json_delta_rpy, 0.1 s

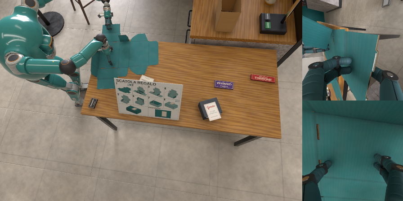R 557 -50 18, 0 1 -100, -12 99 1, 102, tips 0 -60 145, 12 59 146, -12 60 146. L 547 222 1, 2 -80 -60, 4 60 -80, 5, tips 0 12 128, 12 -10 130, -12 -9 129. Base. Camera 943 -912 1364, -6 34 -94, 100 -5 -8

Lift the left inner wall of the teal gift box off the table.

{"right": {"grip": 0.69}, "left": {"grip": 0.00}}
